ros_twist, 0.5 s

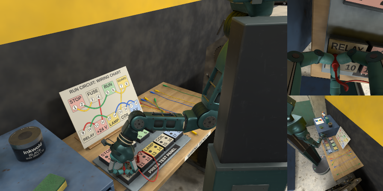R -17 425 47, 0 1 -100, 49 -87 -1, 6, tips 0 -11 137, 10 6 137, -10 6 137. Base. Camera -655 310 757, 87 3 -48, 1 -100 -4

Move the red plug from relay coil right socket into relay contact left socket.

twist: {linear: {x: 0.002, y: -0.001, z: 0.110}, angular: {x: -0.02, y: -0.02, z: -0.02}}
gripper: {position: 0.018}
thumb: {thumb_x: 0.000, thumb_y: -0.029, thumb_z: 0.010}
index: {index_x: 0.030, index_y: 0.019, index_z: 0.014}
middle: {middle_x: -0.031, middle_y: 0.020, middle_z: 0.015}
cmd_vel: {linear: {x: 0.000, y: 0.000}, angular: {z: 0.000}}
